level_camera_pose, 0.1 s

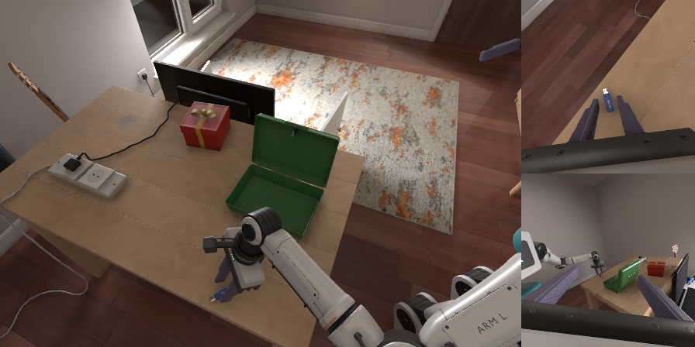R 597 391 657, -93 7 -36, -33 29 90, 128. L -110 728 235, -38 91 -15, -36 0 93, 39. Camera 766, -2 77 63, 100 3 0
R649598414407507464467529590128 L473682309462591485464500593039

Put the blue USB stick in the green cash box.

L472685309461591486465500594036
